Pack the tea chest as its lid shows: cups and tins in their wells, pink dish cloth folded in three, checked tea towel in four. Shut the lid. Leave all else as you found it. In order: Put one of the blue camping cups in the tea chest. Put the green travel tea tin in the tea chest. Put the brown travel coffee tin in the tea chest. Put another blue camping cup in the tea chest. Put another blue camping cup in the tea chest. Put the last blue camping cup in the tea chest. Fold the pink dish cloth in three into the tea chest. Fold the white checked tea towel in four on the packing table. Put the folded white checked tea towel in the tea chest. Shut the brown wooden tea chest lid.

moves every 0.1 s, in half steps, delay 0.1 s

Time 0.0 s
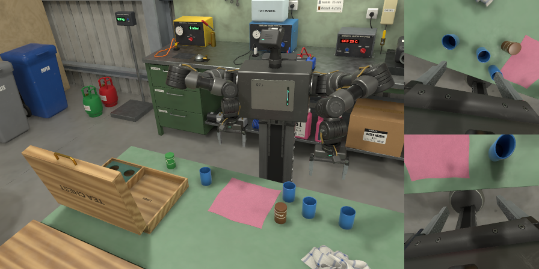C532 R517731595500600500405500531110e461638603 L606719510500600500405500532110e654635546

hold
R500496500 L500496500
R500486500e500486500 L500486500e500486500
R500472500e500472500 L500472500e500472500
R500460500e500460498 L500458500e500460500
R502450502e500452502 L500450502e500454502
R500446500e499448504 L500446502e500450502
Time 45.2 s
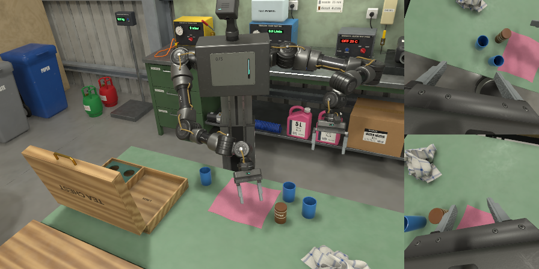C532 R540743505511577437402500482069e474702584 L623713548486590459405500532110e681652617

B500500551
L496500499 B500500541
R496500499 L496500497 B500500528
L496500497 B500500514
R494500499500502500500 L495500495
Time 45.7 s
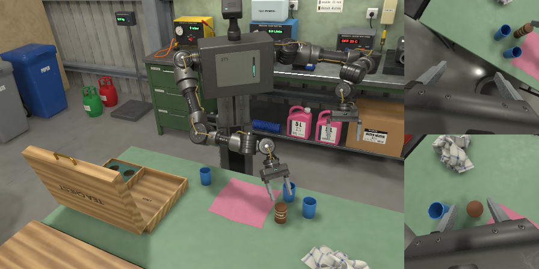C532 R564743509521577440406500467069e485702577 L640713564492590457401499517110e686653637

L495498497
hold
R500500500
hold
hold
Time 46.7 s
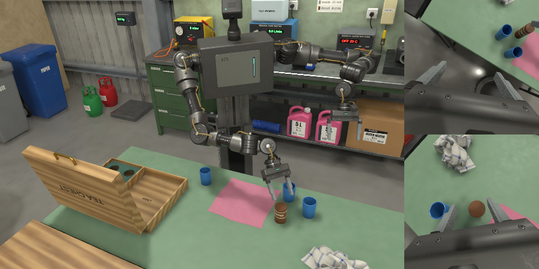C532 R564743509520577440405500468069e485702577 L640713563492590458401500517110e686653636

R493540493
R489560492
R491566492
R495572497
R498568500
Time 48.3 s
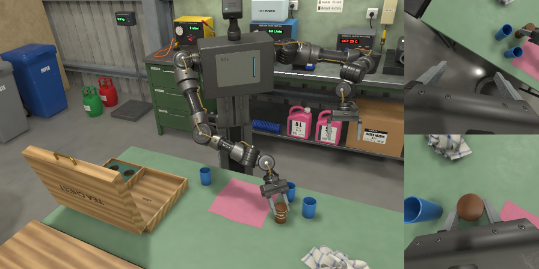C532 R562763507520577440405500468050e486703579 L640713563492590458401500517110e686653636

R500494500500500500494
R500462500
R500428500
R500408500e484490487
R500406500e492490488
R498406500e500490492
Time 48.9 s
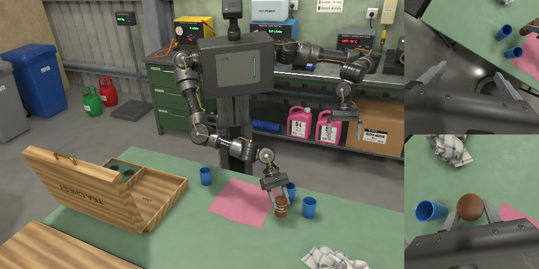C532 R562749507520577440405500468050e483702577 L640713563492590458401500517110e686653636

R500412500
R500444500
hold
R500498500
hold
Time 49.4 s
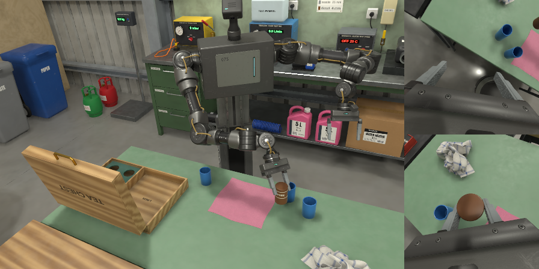C532 R562735507520577440405500468050e485701577 L640713563492590458401500517110e686653636

hold
B500500497
B500500488
B500500475
R496500499 L496500497 B500500461
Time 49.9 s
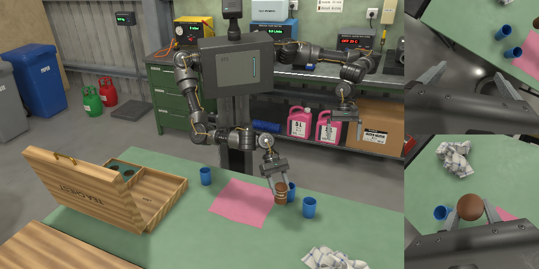C532 R559735507519577439405499470050e482701578 L638713561491590458402500519110e685653632

R493500496 B500500449
L495498497 B500500439
L496498499 B500500431
B500500424
R498498502 L498500502 B500500421
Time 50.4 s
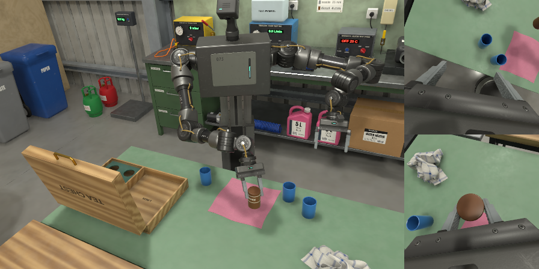C532 R524735503506577437401500490050e462701591 L613713541483590460408500539110e672653598

B500500419
R498500502 B500500420
B500500423
B500500430
B500500438
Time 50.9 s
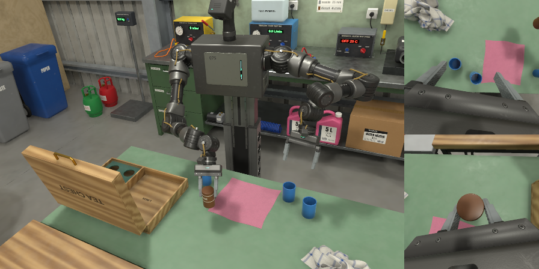C532 R478735511489577438402500518050e443701612 L573713522473590467422500563110e647653560

B500500449
R504498501 B500500460
L504498501 B500500472
R504498499 B500500486
R504498499 L506500501
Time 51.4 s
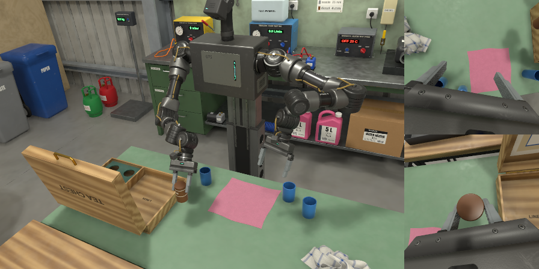C532 R455735520479577440405500533050e436701623 L550713517468590471433500574110e632653546

hold
hold
hold
hold
R454500515500506500500
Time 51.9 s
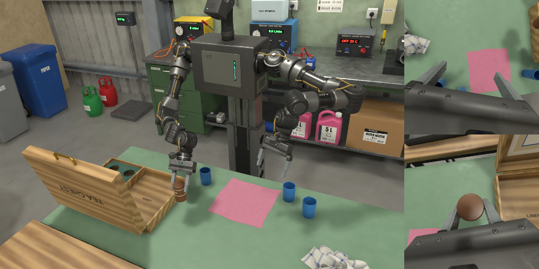C532 R455735520479577440406500533050e437701623 L551713517468590471433500574110e632653547

R410500531500512500500
R384500542500516500500
R384500542500516500500
R384500540500516500500
R386500539500516500500
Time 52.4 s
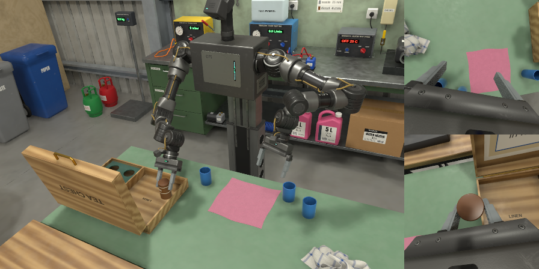C532 R432735528473577443409500543050e426705633 L551713517468590471433500574110e632653547

R388498539500516500500e454502538
R388500539500516500500
R386498541500516502500
R384500540500516500500
R384500540500516500500
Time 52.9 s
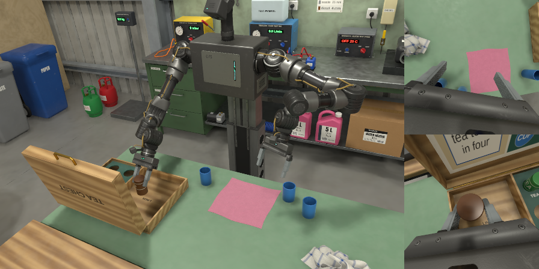C532 R407735537466577446415500553050e418705640 L551713517468590471433500574110e632653547

R388500539500516500500
R388498539500516502500
R388498541500516502500e456482526
R386498541500516500500e456478524
R386498541500516500500e459476520
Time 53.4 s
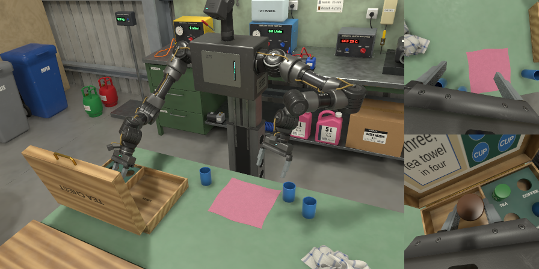C532 R375735547458577452424500566050e406702648 L551714517468590471433500574110e632653547

R388500541500514500500e464474517
R388500541500514500500e464472515
R388498541500516500500e465468511
R388500541500516500500
R390502539500516500500
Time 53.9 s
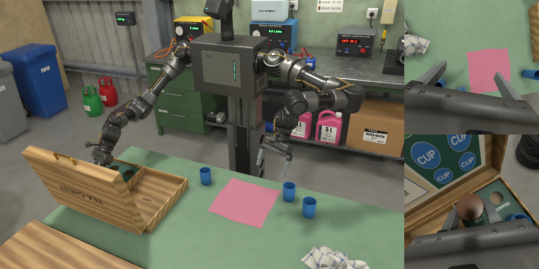C532 R346735557452577458434500575050e397694651 L551713517468590471433500574110e632653547

R396508539500514500500
R427520526500510502500
R460528515
R487526506
R496512501
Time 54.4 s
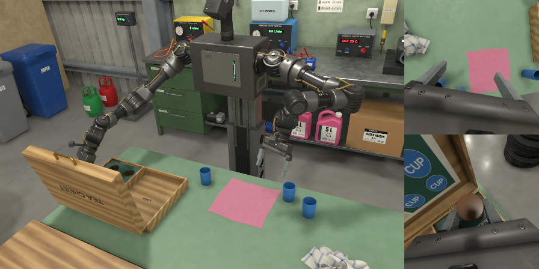C532 R328739564449577462440500580050e394689650 L551713517468590471433500574110e632653547

R500504500
R500502500
hold
hold
R500500500
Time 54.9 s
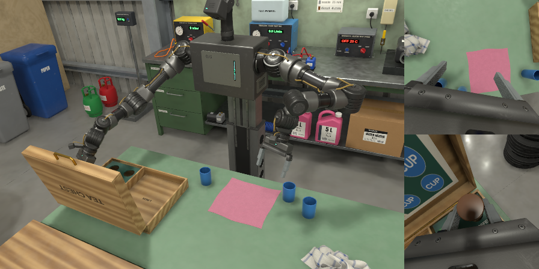C532 R327741564449577462440500580050e394689650 L551713517468590471433500574110e632653547

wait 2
R507518504
R513538505
R513550505
R507542504
R505536503
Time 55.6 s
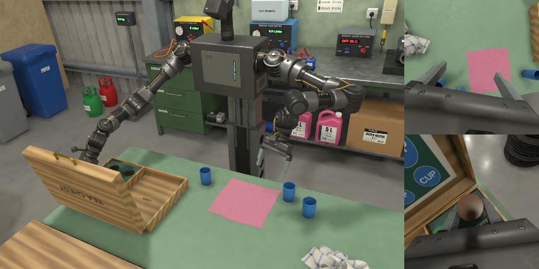C532 R328747565449577462440500580050e395692650 L551713517468590471433500574110e632653547

R504532501
R502528500
R500528500
R500534500
R500540500
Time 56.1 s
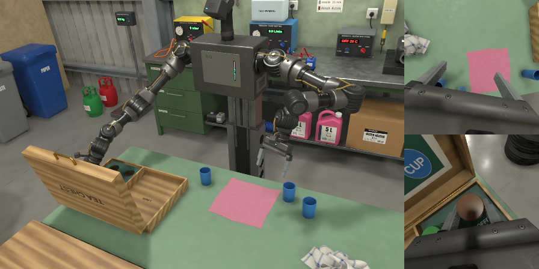C532 R329756565449577462440500580050e398693647 L551713517468590471433500574110e632653547

R500528500
R500512502
hold
R502502502
hold
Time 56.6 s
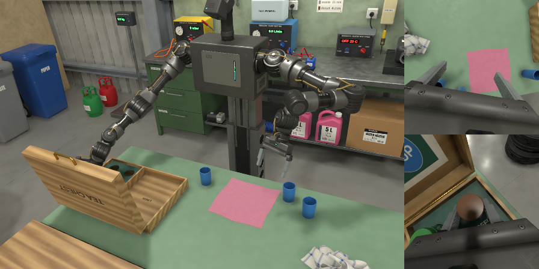C532 R329761565449577462440500580050e399692645 L551713517468590471433500574110e632653547

R500502500500500498525
hold
hold
hold
hold
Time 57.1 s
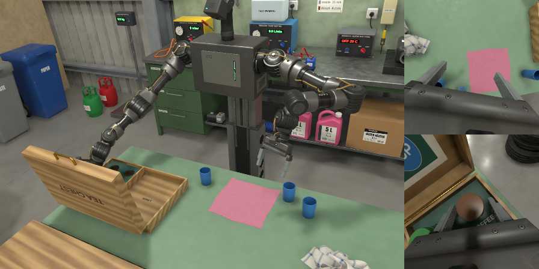C532 R329761565449577462440500580075e399692645 L551713517468590471433500574110e632653547

hold
R500476500
R502434500
R521412498500496500500
R555424492500492500500e488520549
R588454487500486500500e504530540
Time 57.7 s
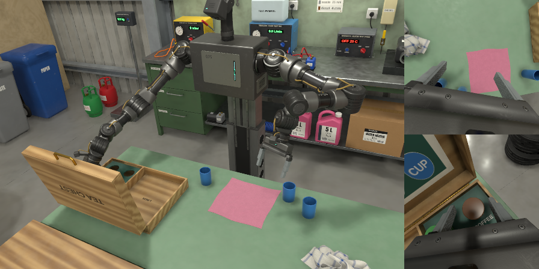C532 R330751564449577461440500580075e397693651 L551713517468590471433500574110e632653547

R608478481500484500500e518538530
R616494478500482500500e526540522
R616502478500484500500
R614500480500484500500
R618502479500482500500
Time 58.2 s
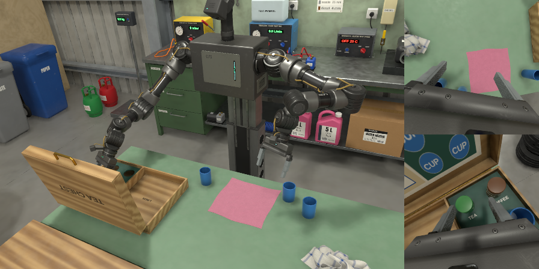C532 R356744560454577455430500571075e401702658 L551714517468590471433500574110e632653547

R618500481500482500500
R618500479500482498500
R616498480500484498500
R614500480500484500500e531520490
R614500480500484500500e529516489
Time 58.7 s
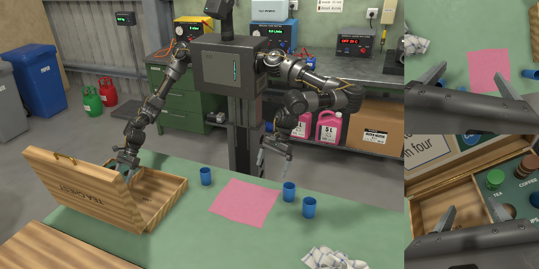C532 R388744555462577449420500559075e411711658 L551713517468590471433500574110e632653547

R616500480500482500500
R614500482500482498500
R616500480500482500500
R614498480500484500500
R616498480500484500500
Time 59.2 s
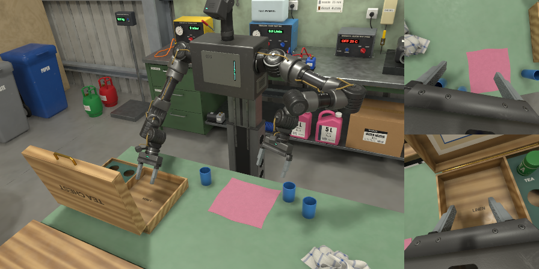C532 R417744550470577444412500547075e420715654 L551713517468590471433500574110e632653547

R616498480500482500500
R616498482500482500500
R614498482500484500500e529498465
R614498480500484498500e532494462
R616500480500482500500e534494460
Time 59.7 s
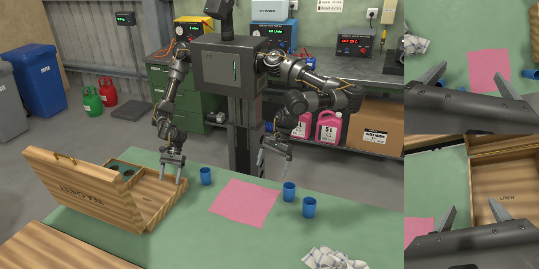C532 R443744546478577440406500535075e426715648 L551713517468590471433500574110e632653547

R618500481500482500500e540494461
R616500482500482500500e543492460
R616498482500484498500e545490458
R614498482500484498500
R616498482500484500500
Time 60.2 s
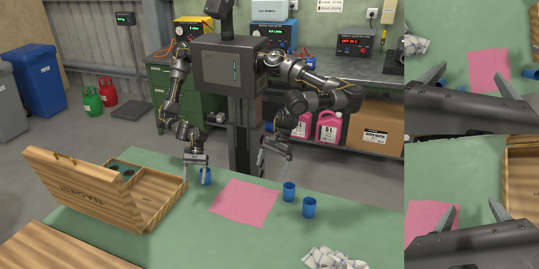C532 R475744541487577438402500519075e439712635 L551713517468590471433500574110e632653547

R592498488500486500500
R548498493
hold
hold
hold
